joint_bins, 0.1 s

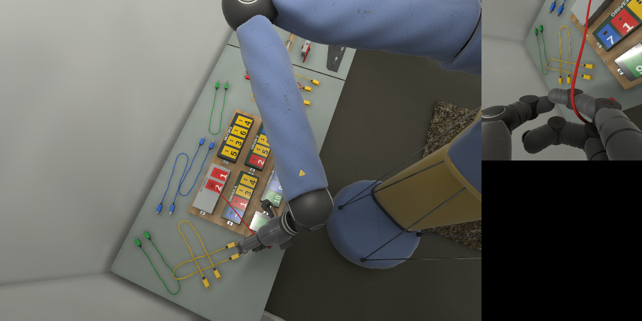R joints 94 54 -113 128 -67 -48 -8, 718 -315 1122, 60 -13 -79, -77 17 -61, 0, tips 0 -22 167, 15 -10 163, -15 -26 118. Torso joints 943. Base. Camera 723 -280 2005, -15 -29 -95, -80 59 -5

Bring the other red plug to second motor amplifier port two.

126 122 129 123 126 128 135 0 128 128 128 128 128 128 128 128 128 128 128 128 128
